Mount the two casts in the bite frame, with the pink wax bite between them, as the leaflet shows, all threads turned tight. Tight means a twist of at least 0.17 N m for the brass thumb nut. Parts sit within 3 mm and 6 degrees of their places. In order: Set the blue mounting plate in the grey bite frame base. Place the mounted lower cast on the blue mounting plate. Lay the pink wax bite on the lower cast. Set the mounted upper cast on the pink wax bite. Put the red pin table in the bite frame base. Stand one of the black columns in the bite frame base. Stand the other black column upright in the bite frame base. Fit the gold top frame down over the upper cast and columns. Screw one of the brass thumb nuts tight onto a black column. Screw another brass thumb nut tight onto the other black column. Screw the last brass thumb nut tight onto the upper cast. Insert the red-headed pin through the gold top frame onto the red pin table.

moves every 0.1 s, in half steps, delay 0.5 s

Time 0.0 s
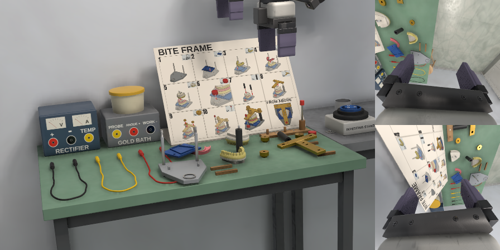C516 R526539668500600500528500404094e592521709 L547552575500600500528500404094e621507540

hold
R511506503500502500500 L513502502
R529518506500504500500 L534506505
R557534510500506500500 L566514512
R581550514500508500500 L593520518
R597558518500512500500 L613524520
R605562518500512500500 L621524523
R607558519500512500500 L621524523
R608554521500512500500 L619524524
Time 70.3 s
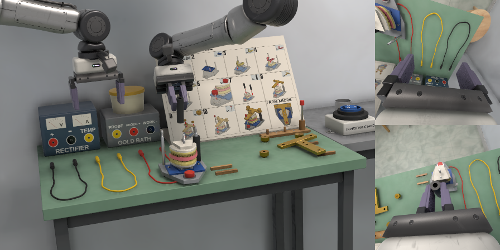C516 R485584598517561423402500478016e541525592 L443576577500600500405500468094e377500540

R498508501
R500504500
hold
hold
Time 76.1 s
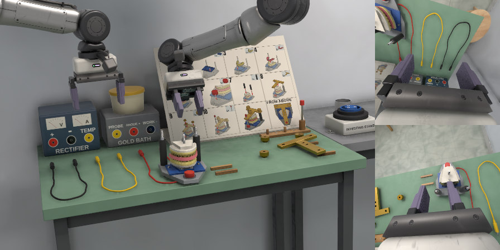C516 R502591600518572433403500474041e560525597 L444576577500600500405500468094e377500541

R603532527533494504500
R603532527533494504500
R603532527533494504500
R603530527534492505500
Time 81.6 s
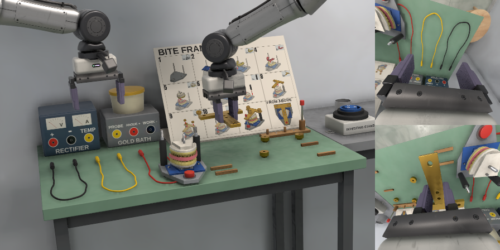C516 R513593593503600501403503474025e577504569 L444576577500600500405500468094e377500540

R475534489
R491530496
R499520498
R501512502
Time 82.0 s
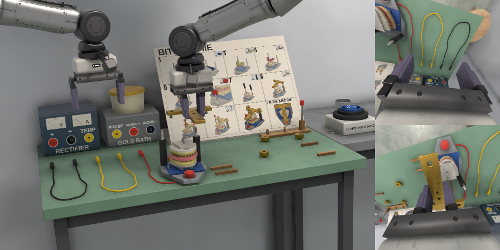C516 R494589585500600500402500478025e563506563 L443576577500600500405500468094e377500540

hold
R500502500
hold
hold
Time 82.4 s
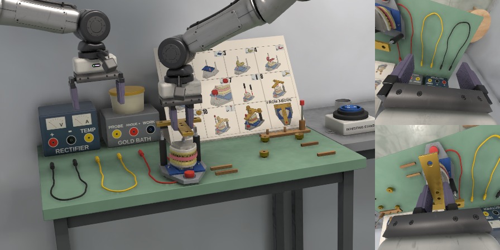C516 R491596584500600500402500478025e559508564 L444576577500600500405500468094e377500540

hold
R500502500
R501504502
R501506502
R500508500
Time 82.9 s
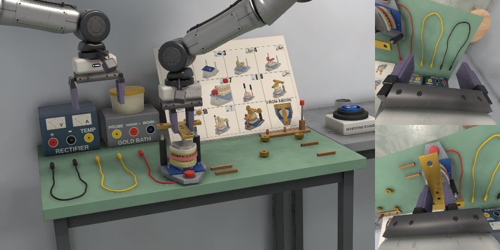C516 R491597584500600500402500478025e559508564 L444576577500600500405500468094e377500540

R500512500
R500518500
R501522502
R501530502
R501532502
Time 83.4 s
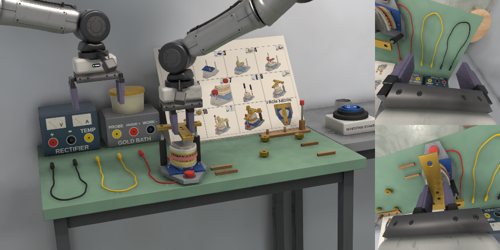C516 R491598584500600500402500478025e558509565 L444576577500600500405500468094e377500540

R503530501
hold
hold
hold
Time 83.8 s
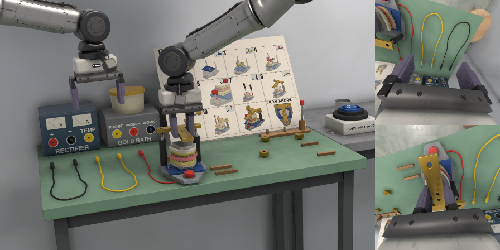C516 R491600584500600500402500478026e557510566 L444577577500600500405500468094e377500540

hold
R502504499
R500498500503500501500
R501496502509500504500
